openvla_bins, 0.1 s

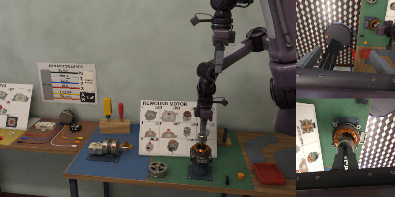R 253 151 1259, 0 94 34, 4 34 -94, 7. L 235 -113 919, 0 94 34, 19 -34 92, 110. Base. Camera 1606, 0 -94 -35

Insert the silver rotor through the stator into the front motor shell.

128 133 130 128 128 128 1 128 128 128 128 128 128 255 128 128 128
